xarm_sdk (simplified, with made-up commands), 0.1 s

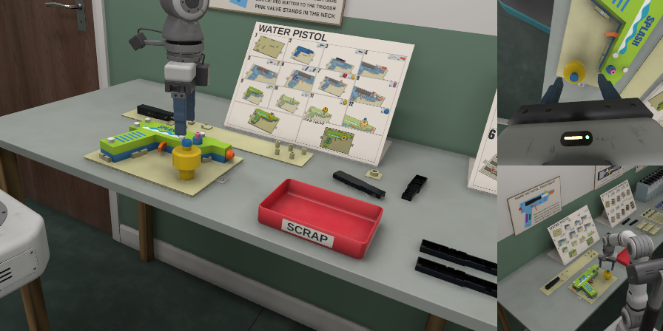R 424 -177 115, 2 0 -100, 86 51 1, 68. Base. Camera -129 -692 397, 75 49 -44, 57 -82 8
arm.set_servo_cartesian([424.0, -177.1, 114.8, 179.3, 0.7, 120.8])
arm.set_gripper_position(524)
base.move(0.0, 0.0, 0.0)

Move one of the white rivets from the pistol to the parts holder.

arm.set_servo_cartesian([436.2, -164.2, 113.6, 178.9, 0.3, 100.3])
